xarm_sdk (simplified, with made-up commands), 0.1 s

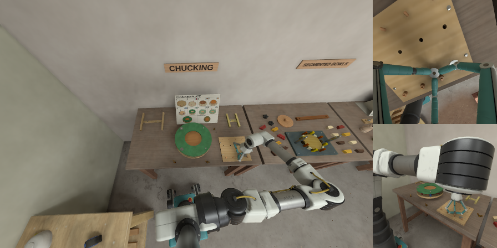R 335 -498 -9, 0 0 -100, -91 -42 0, 19, tips 0 -16 166, 14 8 167, -13 7 167. Base. Head -10 58. Camera 86 -24 1007, 52 -9 -85, -17 -98 -1
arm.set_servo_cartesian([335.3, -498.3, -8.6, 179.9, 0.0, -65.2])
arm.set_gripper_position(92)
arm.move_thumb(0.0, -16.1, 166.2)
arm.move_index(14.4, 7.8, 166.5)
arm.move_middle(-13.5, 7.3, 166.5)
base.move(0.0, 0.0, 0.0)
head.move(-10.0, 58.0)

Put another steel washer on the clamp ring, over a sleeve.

arm.set_servo_cartesian([363.7, -469.0, 23.6, 179.8, 0.0, -65.2])
arm.set_gripper_position(20)
arm.move_thumb(0.0, -10.7, 163.8)
arm.move_index(6.9, 3.8, 163.0)
arm.move_middle(-6.2, 3.4, 163.1)
base.move(0.0, 0.2, 0.0)
head.move(-9.9, 58.0)
